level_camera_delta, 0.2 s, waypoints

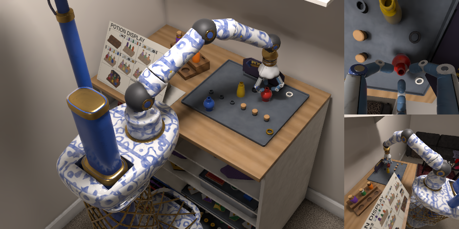R 329 1338 1458, 1 100 1, 85 -1 53, 36, tips 0 -26 132, 22 13 132, -22 13 132. Base. Camera 1409, -5 71 70, 100 7 0

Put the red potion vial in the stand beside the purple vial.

R500509500500500500500t500500500i500500500m500500499 B500500500
